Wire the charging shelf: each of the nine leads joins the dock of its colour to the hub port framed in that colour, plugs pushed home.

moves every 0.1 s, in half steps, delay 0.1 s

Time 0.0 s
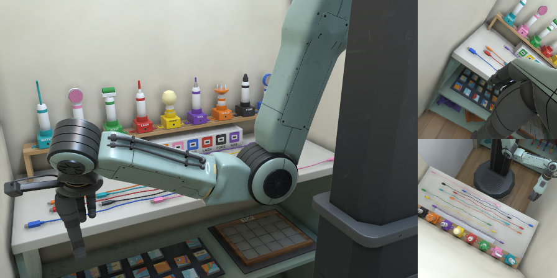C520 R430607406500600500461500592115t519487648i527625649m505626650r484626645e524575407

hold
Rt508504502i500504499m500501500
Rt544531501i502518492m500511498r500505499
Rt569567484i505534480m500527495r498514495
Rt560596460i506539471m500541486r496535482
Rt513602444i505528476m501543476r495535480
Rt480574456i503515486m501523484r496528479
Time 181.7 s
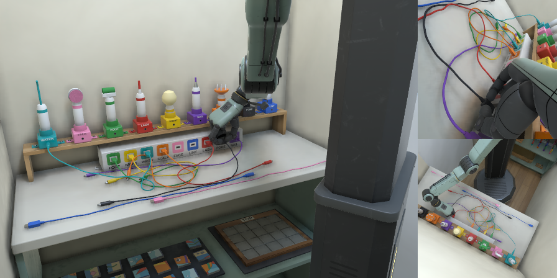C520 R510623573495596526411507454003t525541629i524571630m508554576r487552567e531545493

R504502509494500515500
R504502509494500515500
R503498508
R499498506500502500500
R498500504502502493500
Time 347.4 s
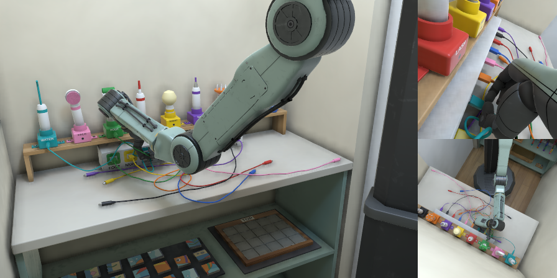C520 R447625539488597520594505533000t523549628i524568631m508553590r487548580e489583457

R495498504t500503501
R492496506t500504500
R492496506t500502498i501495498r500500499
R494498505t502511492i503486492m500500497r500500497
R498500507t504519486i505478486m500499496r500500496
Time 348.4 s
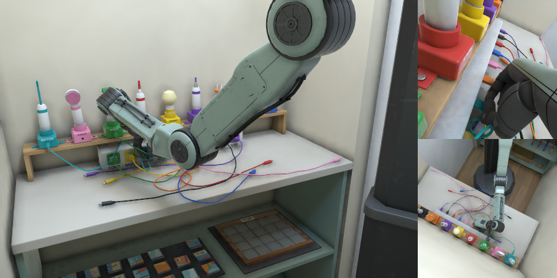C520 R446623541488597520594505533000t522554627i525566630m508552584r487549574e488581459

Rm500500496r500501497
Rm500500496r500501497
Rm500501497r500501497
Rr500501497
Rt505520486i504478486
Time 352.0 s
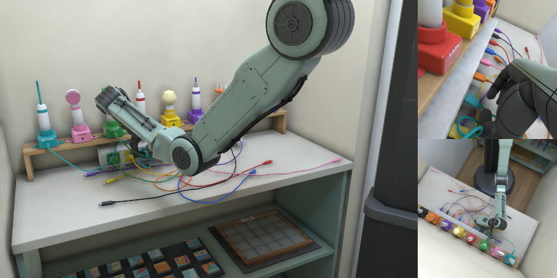C520 R446621536488597520594505533011t522535629i523577630m508553589r487548580e489584455

hold
R501506504498500501500
R500514510
R499516511
R497514510
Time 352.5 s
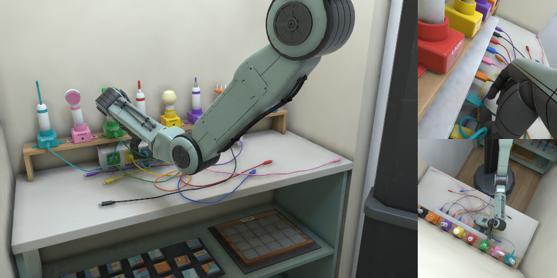C520 R446623537488597519594505532011t522535629i523577630m508553589r487548580e489583456

R499508506
hold
R500500500
Rt500502500i500498500
Rt500505500i501495500
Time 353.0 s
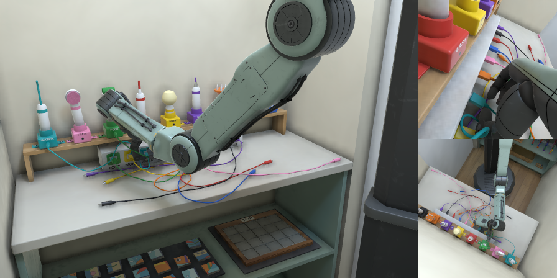C520 R446625538488597519594506532011t522535629i523577630m508553589r487548580e489583457

hold
Ri501495500
Rt500497500i500495500
Ri500495500
Ri500495500
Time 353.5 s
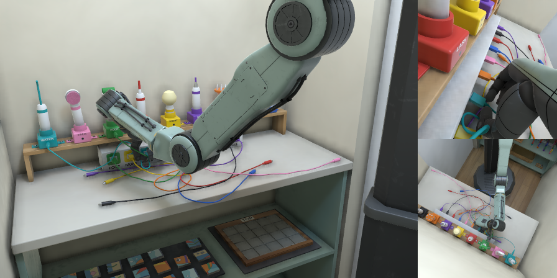C520 R446625538488597519594506532004t522538629i524570631m508553589r487548580e489583457

Ri501495500
Ri501495500
Rt501507498i501495497m500500499r500500499
Rt502516493i503488492m500500496r500500497
Rt503524488i504481486r500500496
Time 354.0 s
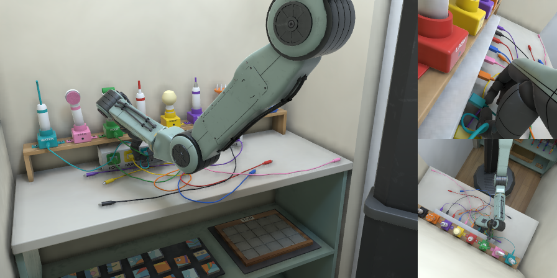C520 R446625538488597519594506532002t522537629i525565631m508553589r487548580e489583457

R498498504t502522489i501480487m500500496
R495494509t502523488i498479485m500500496r500500497
R494492512500498500500t502521489i503479486m500500496r500500497
R492492516t503521488i504478485m500500496r500500497
R491494517i504479486m500500496r500501497
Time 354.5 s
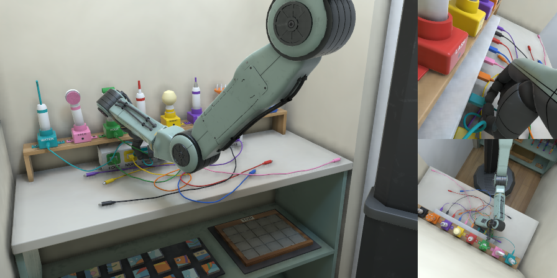C520 R446624538488597519594506532000t522545627i526562629m508553582r487548574e489583457

R492494519t503518490i504480487r500501497
R491496522t503516491i504482489m500501497r500501497
R489496521t502513493i503484491m500501499r500501498
Rt502511494i503486492m500500501r500501500
Rt502508496i502489494m500499502
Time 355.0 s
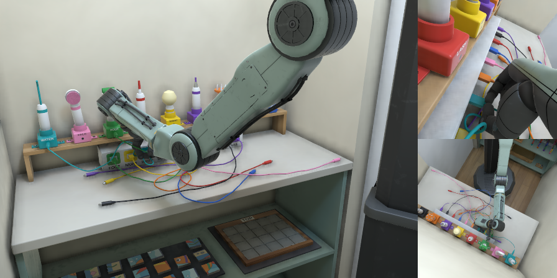C520 R446624539488597519594505532000t522546628i525563630m508554578r487550570e488582458

Rt502505497i502491495m500499503r500500502
Rt501502499i501494498m500500503r500499503
Rm500500504r500499504
R489496521
R493498510t501500499i500499498m500500503r500499503
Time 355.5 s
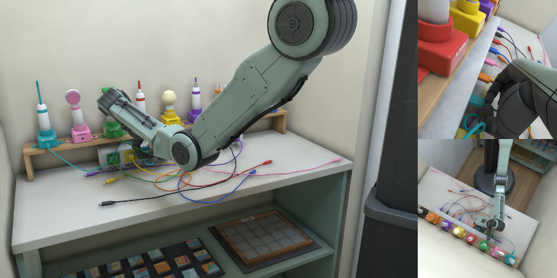C520 R446624539488597519594506532000t522544628i526563631m508553583r487549574e488582458

R497498502t501502500i500501499m500500505r500499504
R498500501t500498500i499507499m500500503r500499505
R500498500t500494501i498511500m500500503
R500498500t501489502i498514500m500500502
Rt501489501i499509500m500500502
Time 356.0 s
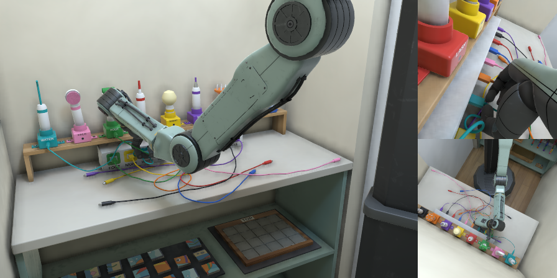C520 R446624539487597519594506533002t522541629i524572631m508553588r487548579e489583457

Rt500495500i499503500
Rt500500499i500499500
R504492492
R506486485
R506488485t500501500
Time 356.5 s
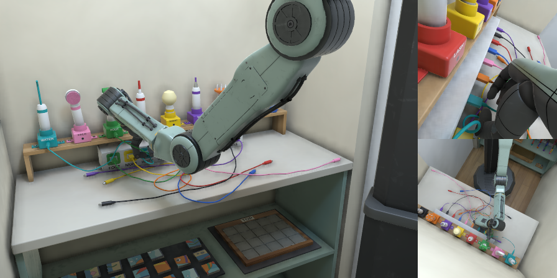C520 R447622538487597519594506533011t523535629i523577631m508553589r487548580e489583457

R504494489
R504498495
R502500499
hold
hold
R501484502503494500500
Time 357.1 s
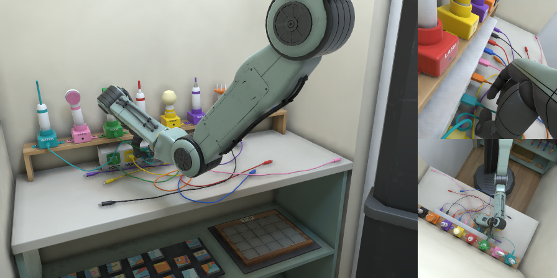C520 R448621536487597519594506533010t523535629i523577631m508553589r487548580e490585455

R504468502504490502500
R504464502504488502500
R502462503506488501500t500498500i500502500
R500452500503486500500t499494500i499506500
R495444496501482502500t500492501i499507500
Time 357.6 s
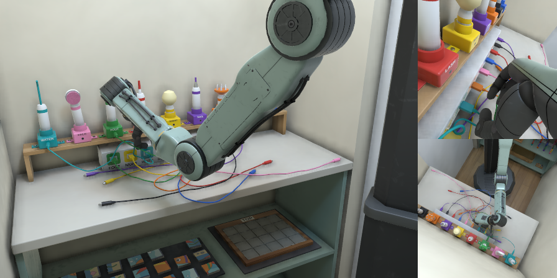C520 R448612536484596521590505542012t523535629i523578631m508553589r487548580e492586454

R484450499498470501500t500494500
R476462501493454498500
R471470502490446497500i500501500
R470478500490444497500
R470482498492444496500
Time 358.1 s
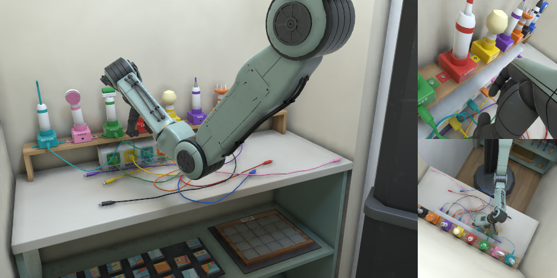C520 R443601536479597511572508569022t522528629i522585631m508553589r487548580e492586455

R472482493491444495500
R473482491488444494500
R474484489488444494500
R476486488491444495500
R478488484491444495500
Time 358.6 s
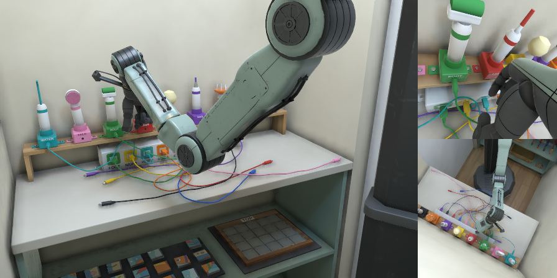C520 R435596532486598489521514597022t522528629i522585631m508553589r487548580e492584458

R479490483488444494500
R479490483491444495500
R479492483492444496500
R479496483492444496500
R481496482492442499500
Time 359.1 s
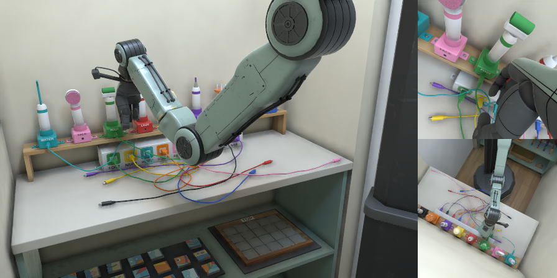C520 R429594527502597476468523592022t522528629i522585631m508553589r487548580e491581463

R483498481493442500500
R483500481494444502500
R480502480495444504500
R483506481495444504500
R483506481496444505500
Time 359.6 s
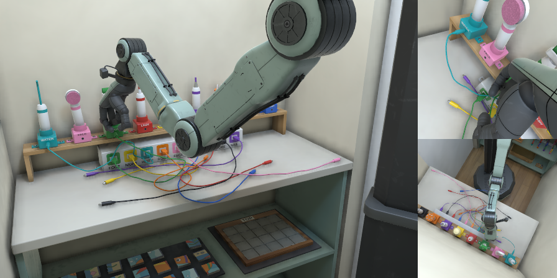C520 R425594522515596476425527560022t522528629i522585631m508553589r487548580e490577467

R483508481497444510500
R485510481496444511500
R485514481494444512500
R485516481495446514500
R487522483496448518500
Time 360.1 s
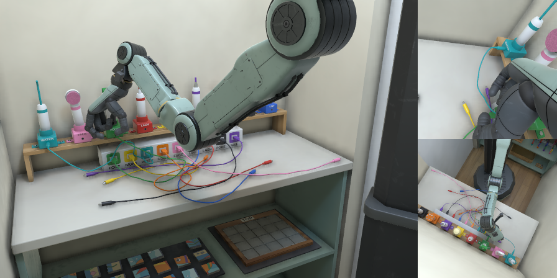C520 R420597517518597483403520510022t522528629i522585631m508553589r487548580e490574470

R487530487496450518500
R494542499497462515500
R500550510496478511500
R504546515498490507500
R503532513
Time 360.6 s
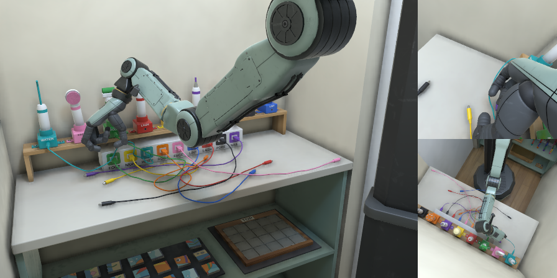C520 R418608516511598485403507475022t522528629i522585631m508553589r487548580e491573472

R502516509
hold
R500500500502500499500
hold
hold
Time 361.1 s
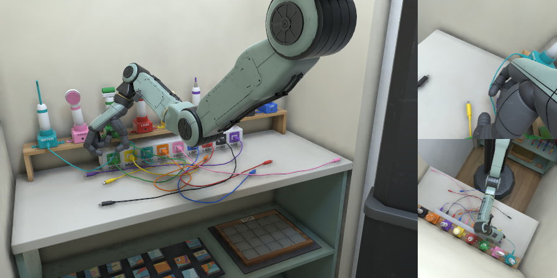C520 R418611517511598485404507474022t522528629i522585631m508553589r487548580e492573473

R500520490
R498540481
R497548480
R496546485
R499546488
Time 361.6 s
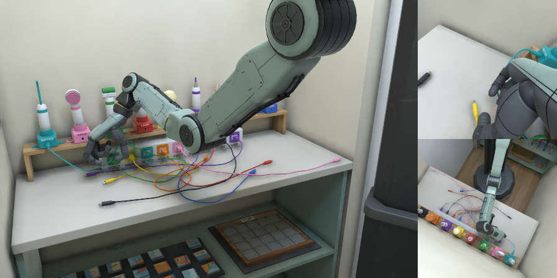C520 R418619514511598485404507474022t522528629i522585631m508553589r487548580e493576470

R500542493
R499540496
R499534498
R500526500
R500520500500500500500
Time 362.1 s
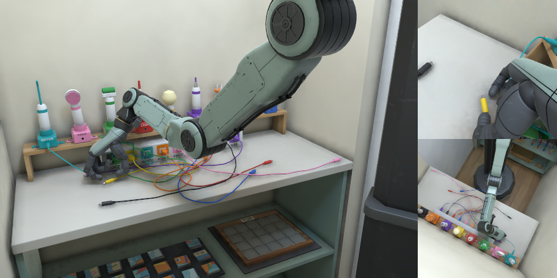C520 R417629513511598485404507474022t522528629i522585631m508553589r487548580e494579468

R500514500
R500510500
R500512500
R500512500
R502510499
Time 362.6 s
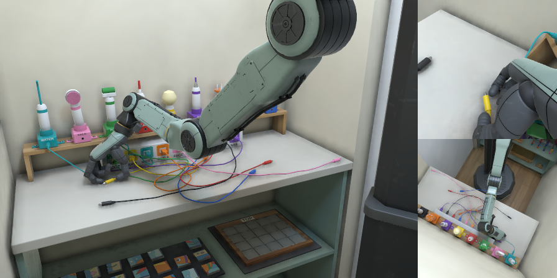C520 R417633513511598485404507474022t522528629i523584630m508553589r487548580e494579468

hold
Rt500502500i500499501
Rt500505500i500496501
hold
Rt500504500i500496501
Ri501496501
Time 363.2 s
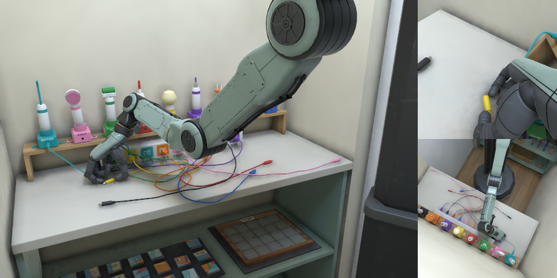C520 R417633513510598485404506474018t522531629i523582630m508553589r487548580e494579468

Ri501496501
Rt499502500i500496501
Rt500503500i500496501
Rt500503500i500496501
Rt500498500i500496501
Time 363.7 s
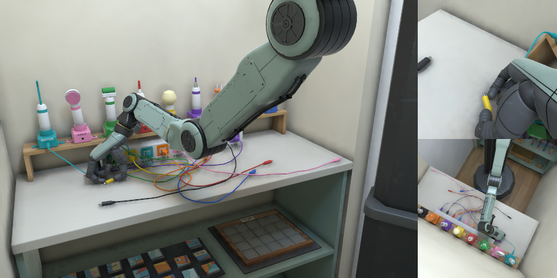C520 R417633513510598485404506474010t522535629i524576630m508553589r487548580e494579468

Ri500496501
Ri500496501
Ri500496501
Ri500496501
Ri500496501
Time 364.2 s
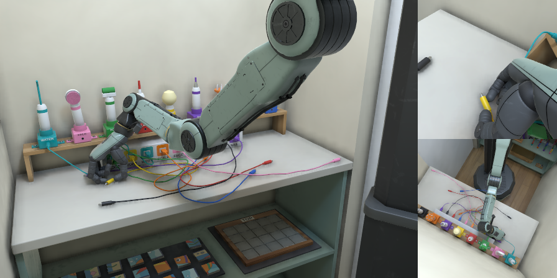C520 R417633513510598485404506474009t522533629i524570630m508553589r487548580e494579468

Ri500495500
Ri500501500
R503508500t500505499i500497499m500500499r500500499
R503506500m500500498r500501498
R502498499t500505498i500497499m500500497r500501497
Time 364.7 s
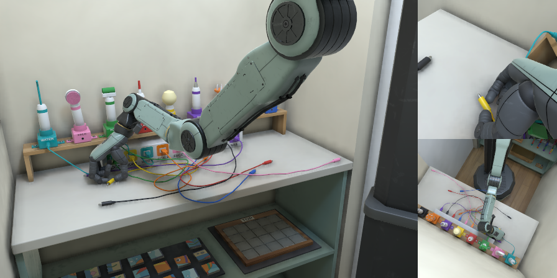C520 R417634513511598485404507474008t522533629i525566630m508553589r487548580e494579468

R502490499t500503499i500497499
R500480500t500503499i500497499
R500474500t500503500i500497500m500500499r500500499
R502462499t501504499i501496499m500500498r500500498
R502454496t501505498i501494498m500500497r500500497
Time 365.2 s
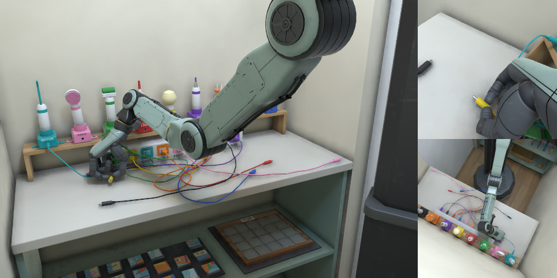C520 R417631513511598485404507474001t522538628i525564630m508553586r487549577e494579468

R502452496t501506498i501493497m500500497
R501458494t501507498r500501498
R502474496t501509497i502492496m500500498r500501498
Rm500500498
Rt501510496i502491495m500500498r500500498
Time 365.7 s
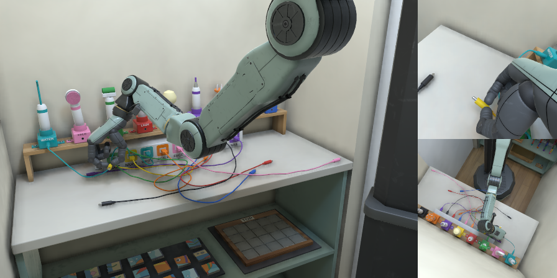C520 R418619512511598485404507474000t522539629i525563631m508553582r487550573e494578468

Rm500500498
hold
Rt502510495i500490493m500501498r500501498
hold
R499500496500506497500t502512495i501489493m500501498r500501498
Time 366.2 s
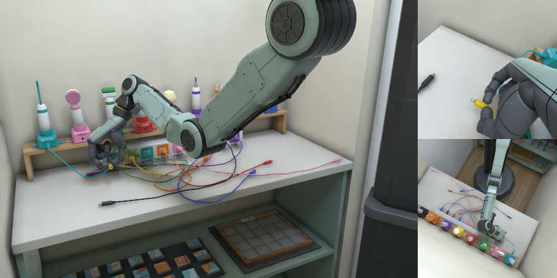C520 R418619512511598485404507474000t522540629i527562631m508553579r487550570e494578468

R500498493504514495500
R499498488507522490500
R499496483509530488500t502514493i503487491m500500498r500500499
R501496479510538490500m500500499
R503496480511542491500t503515493i503486490
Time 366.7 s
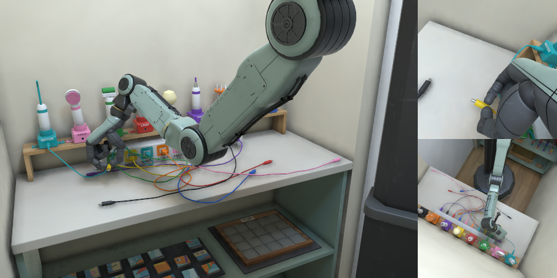C520 R418619510515598487402513487000t522540629i525562631m508554577r487551568e494582463

R503496478512544496500m500500501r500500501
R503496478512546499500t503516492i503485489m500499502
R505498476510546503500r500499502
R506498475509544505500i503484489m500500502
R509502476510544507500t503517491i503483488m500500501
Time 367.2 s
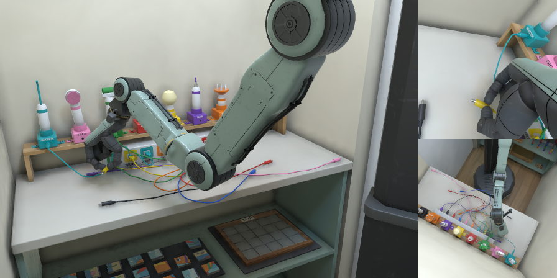C520 R419617503513599490408515535000t522540629i526562631m508553578r487551569e499592450

R509508476510544510500
R508524474510540513500
R509540476508534514500t503519490i504482487
R505552484506520511500
R501554494t503520490i504481486
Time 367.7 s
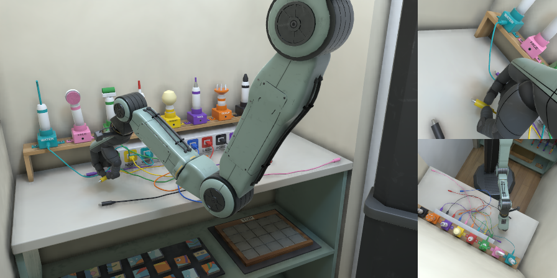C520 R420621497501600496426503567000t522540629i525562631m508553579r487550570e508602435

R500546500t503518491i504482487m500500499r500501499
R500534500t503513494i503487491m500500498
R500516500t501504498i501495497m500500499
Rt500499500i500501500m500500501r500499501
R502502499
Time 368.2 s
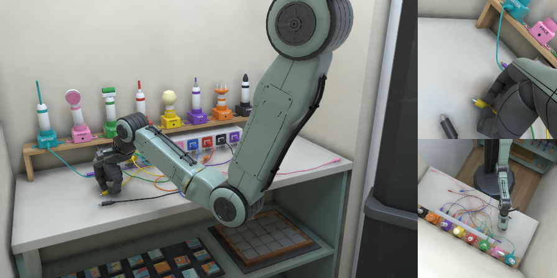C520 R421632496497600498429500571000t522540629i525563631m508553578r487551569e513604432

Rt500499500i500501500
R500502500t500499500i500501500
Rt500496500i499503500
Rt500493500i498509500m500499503r500499503
Rt501490501i498515499m500499506r500499506
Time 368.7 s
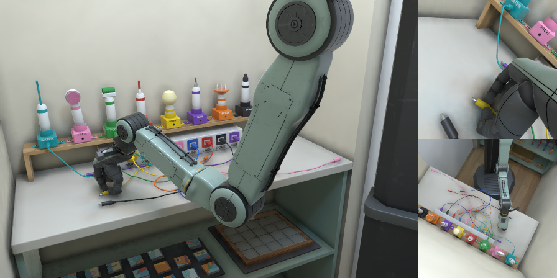C520 R421633496497600498429500571003t522537629i525565631m508553579r487550570e513604431

Rt501495500i499511499m500500503r500499507
Rt501500500m499500506r500499506
Rt500503500m499500505
Rt500503500m500500505r500500502
Rt500503500
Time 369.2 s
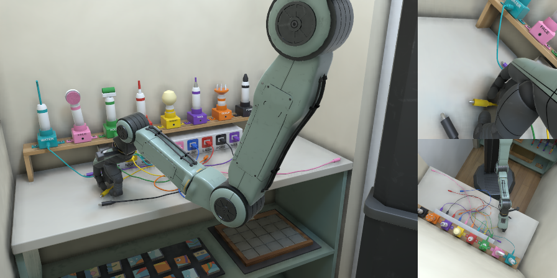C520 R421633496497600498429500571016t523530629i523578630m508552586r487548578e513604431

hold
Rt500502500m500500501
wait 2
R500486500t499502500i500497500
R501470502t500502499i500497499
R504460509494498502500t501510496i502490496m500500497r500500498
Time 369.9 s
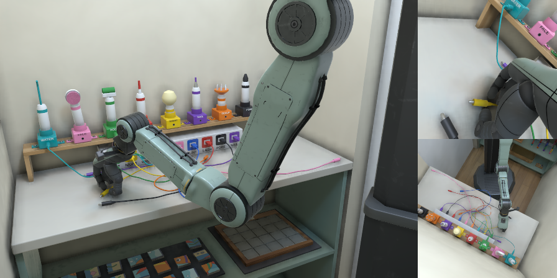C520 R421632496497600498429500571011t522535629i523578630m508552590r487548579e512604432

R509458515485494507500t500501500i500499500m499500500r500500501
R511470521481492512500t500503499i500497499m500500499r500500499
R516488521484490515500t500508497i501492497m500500497r500500497
R515494516487492515500t500498501i500502501m500500501r500500501
R512496509493496513500r500500502
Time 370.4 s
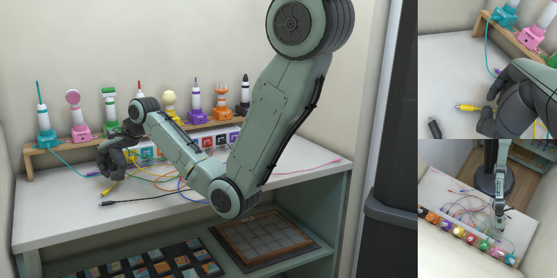C520 R423623500490598486425502566000t523542627i525570628m508552587r487549578e512602438

R505498504496498508500
hold
hold
hold
R490508487500484500500
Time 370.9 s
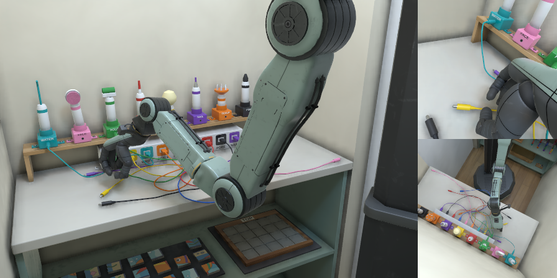C520 R424623501484597482424500565007t522537629i524575630m508552589r487549580e514603438

R479516473500466500500
R478518474500462500500
R481516482500466500500
R487516487499472498500
R493516490499478498500
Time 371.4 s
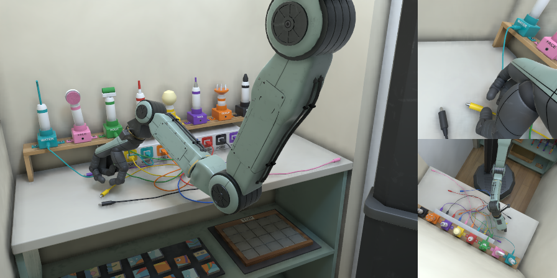C520 R420626495490597478409500543007t522537629i524575630m508552590r487549580e512601441

R496516495500486500500
R498514497
R499516498
R502518499
R502514499
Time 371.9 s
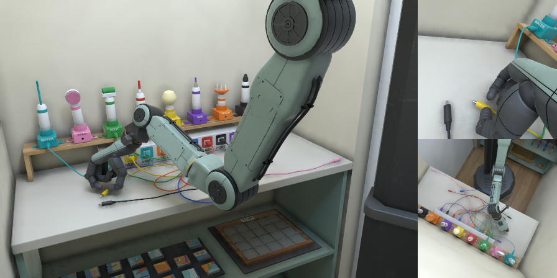C520 R419630494493597477405500532007t522537629i524575630m508552590r487549580e511600442

R500510500
R500510500
R500510500t500503500i500499500
Rt500505501i500496501
R500508500
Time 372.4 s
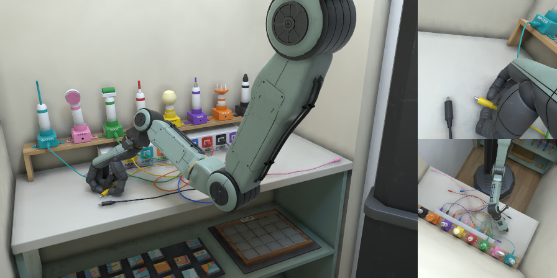C520 R419634494492597477405500532006t523538628i524575630m508552590r487549580e511601442

Ri500496501
Rt499502500i500495500
Ri500495500
Rt499498500i500499500
Rt501507496i502492495m500500498r500500498
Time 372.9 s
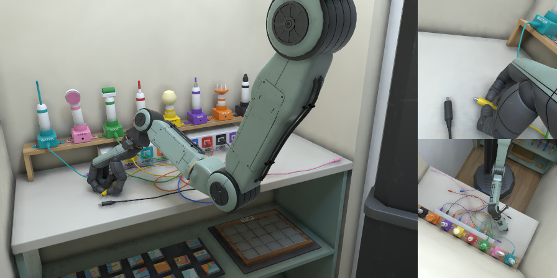C520 R419633494492597477405500532000t523543628i524569631m508552589r487549580e511601442

Rt502517491i504484490m500500496r500500496
Rt503523487i505479486
R500504500i504481488m500500496r500500496
R500498500t503523488i505479488m500500496r500500497
R500488500m500500496r500500497
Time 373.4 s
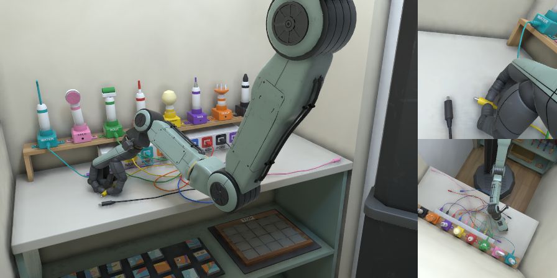C520 R419634494492597477405500532000t523544627i525567629m508552585r487549575e511601442

R500478500t502520488i504480487m500500496r500501497
R500472500t502516490i504483489m500500496r500501497
R500464497t502512493i503487492m500500496r500501497
R502456496t501509495i502490494m500500497r500501497
R502454496m500501497r500501497
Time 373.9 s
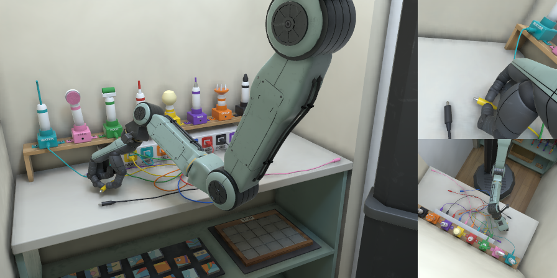C520 R419629494493597477405500532000t523545628i525567630m508552579r487550571e510600443

R502458496
R502474496m500502499r500502498
R500492497
hold
hold
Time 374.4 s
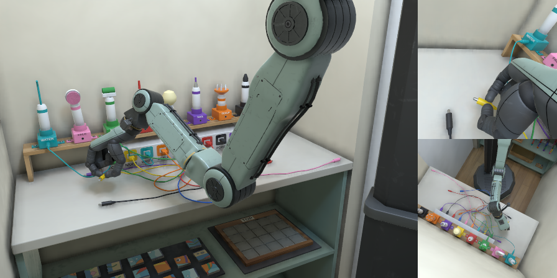C520 R420619493493597477405500532000t523544628i525567630m508554576r487552567e509599444

hold
hold
R508492507500508497500
R517482515501518494500
R524474522501528492500
R531470527501534492500t502511495i502489494r500499501
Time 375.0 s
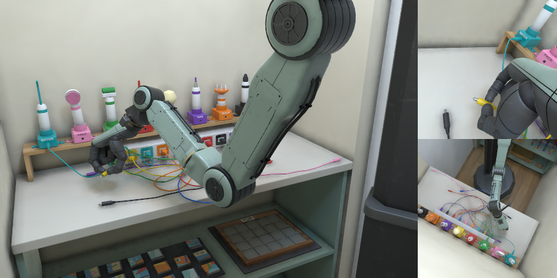C520 R421617494493597478408502538000t523544628i525567630m508555576r487552567e509599444

R536464530501540492500t502513493i503487492
R540462535502546493500t502516491i503485490
R541464537501550494500t502518490i501483488
R540468535499550496500t503521487i498482487
R538470536500550497500t505522486i503479485
